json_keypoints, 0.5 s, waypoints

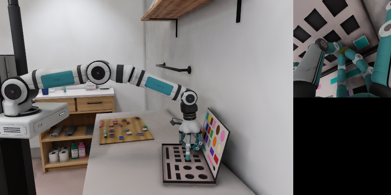R 811 117 28, 9 1 -100, 99 6 10, 11, tips 0 -13 145, 108 -35 134, 9 9 143, -9 10 143, -104 -34 136. Base. Camera 716 -851 474, -12 97 -20, 99 12 -2
{"arm": {"points": [799.5, 116.7, 147.8, 795.6, 116.5, 26.8, 826.3, 118.5, 29.8], "thumb": [0.0, -13.1, 144.8], "index": [108.2, -35.3, 133.5], "middle": [9.4, 9.4, 143.1], "ring": [-9.2, 10.3, 143.2], "little": [-104.4, -33.7, 136.2]}, "base": [0.0, 0.0, 0.000]}

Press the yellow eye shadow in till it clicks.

{"arm": {"points": [781.4, 130.4, 176.3, 754.0, 130.2, 54.5, 822.8, 132.1, 58.6], "thumb": [0.0, -36.2, 147.0], "index": [111.6, -36.2, 130.1], "middle": [21.2, 29.2, 146.9], "ring": [-21.5, 29.7, 147.1], "little": [-111.0, -36.3, 130.6]}, "base": [-0.1, 0.0, 0.000]}
